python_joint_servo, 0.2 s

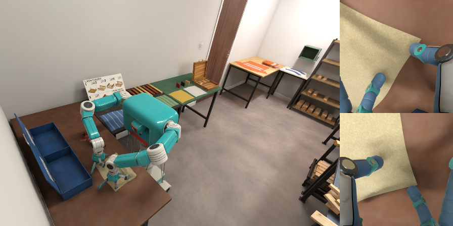R joints 95 25 -92 85 -84 73 -36, 452 -22 27, -1 -2 -100, 39 -92 1, 46, tips 0 -30 123, 92 0 113, 0 30 123, -90 0 114. L joints 102 46 -111 99 104 -58 -45, 467 173 28, -1 0 -100, 33 94 0, 46, tips 0 30 123, 96 0 108, 0 -30 123, -96 0 108. Torso joints 381. Base. Camera 868 783 1116, -68 -47 -56, -65 75 15
right.servo_j([1.650, 0.431, -1.605, 1.480, -1.466, 1.268, -0.623])
right.gripper.move(0.046)
right.move_thumb(0.000, -0.030, 0.123)
right.move_index(0.092, 0.000, 0.113)
right.move_middle(0.000, 0.030, 0.123)
right.move_ring(-0.090, 0.000, 0.114)
left.servo_j([1.782, 0.806, -1.932, 1.719, 1.813, -1.005, -0.784])
left.gripper.move(0.046)
left.move_thumb(0.000, 0.030, 0.123)
left.move_index(0.096, 0.000, 0.108)
left.move_middle(0.000, -0.030, 0.123)
left.move_ring(-0.096, 0.000, 0.108)
torso.move(0.381)
base.move(0.000, 0.000, 0.000)

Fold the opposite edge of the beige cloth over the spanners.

right.servo_j([1.630, 0.420, -1.619, 1.469, -1.485, 1.248, -0.624])
right.move_index(0.095, 0.000, 0.109)
right.move_ring(-0.094, 0.000, 0.110)
left.servo_j([1.757, 0.787, -1.941, 1.702, 1.795, -0.984, -0.767])
left.move_index(0.097, 0.000, 0.108)
left.move_ring(-0.097, 0.000, 0.108)
torso.move(0.382)
